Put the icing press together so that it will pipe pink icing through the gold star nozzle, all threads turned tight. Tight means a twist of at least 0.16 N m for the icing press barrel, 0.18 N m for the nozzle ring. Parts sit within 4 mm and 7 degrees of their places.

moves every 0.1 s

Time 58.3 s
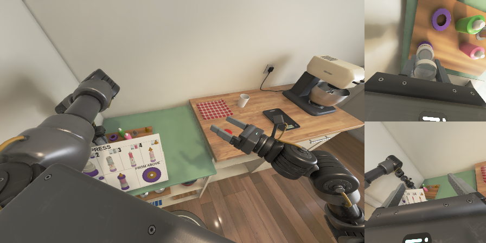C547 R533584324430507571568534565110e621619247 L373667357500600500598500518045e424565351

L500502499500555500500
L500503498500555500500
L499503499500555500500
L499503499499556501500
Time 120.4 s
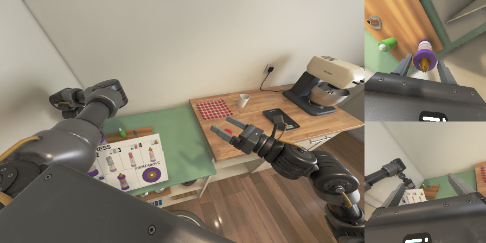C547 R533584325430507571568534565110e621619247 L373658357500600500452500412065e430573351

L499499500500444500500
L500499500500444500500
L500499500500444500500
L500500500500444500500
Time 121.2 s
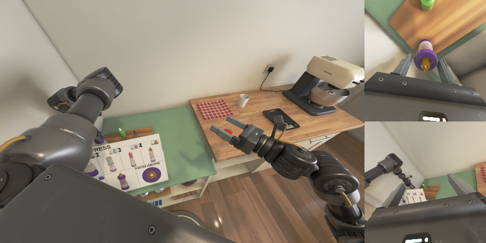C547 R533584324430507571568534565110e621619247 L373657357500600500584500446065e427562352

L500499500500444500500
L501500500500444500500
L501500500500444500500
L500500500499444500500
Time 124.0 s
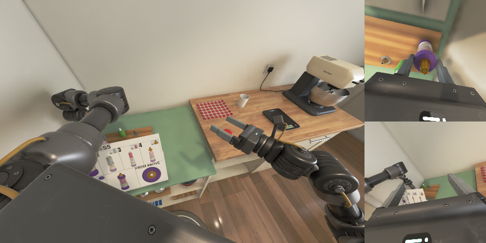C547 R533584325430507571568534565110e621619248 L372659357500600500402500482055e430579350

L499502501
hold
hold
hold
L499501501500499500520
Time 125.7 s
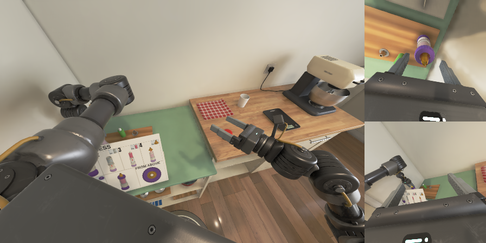C547 R533584324430507571568534565110e622619247 L374649356488599507404491473081e438569352

L519455490508500518500e562462501
L524457487508500518500e567478494
L526461486509500518500e570492488
L527466486508500517504e567500482
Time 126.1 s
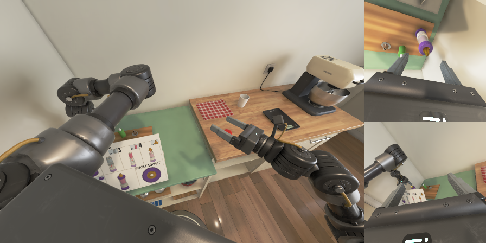C547 R533584325430507571568533565110e621619247 L382633352466592519408472471085e461559350

L523474487507499514500e558504482
L518481491505500511500e545505483
L511489495503500507500e529504488
L506494497501500504500
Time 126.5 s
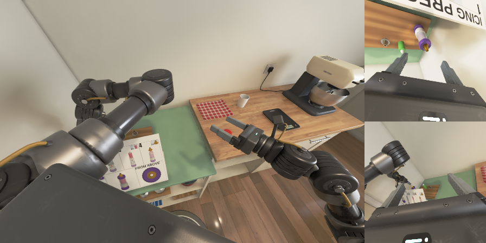C547 R533584325430507571568534565110e621619247 L389626348454586524413462469085e479560344

L502498499
hold
hold
hold
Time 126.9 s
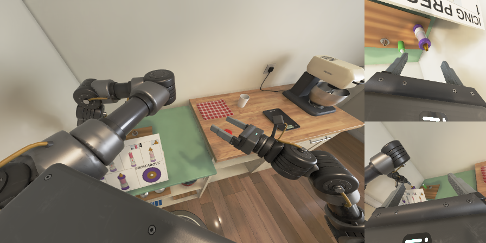C547 R533584324430507571568534565110e621619247 L389626348454585524413462468085e481560343

hold
hold
hold
hold
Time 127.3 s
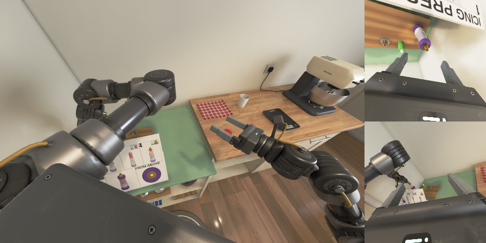C547 R533584325430507571568534565110e621619247 L389626348454585524413462468085e481560343

hold
hold
hold
hold
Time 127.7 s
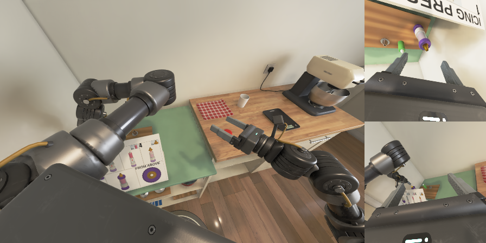C547 R533584324430507571568534565110e621619247 L389626348454585524413462468085e481560343

done
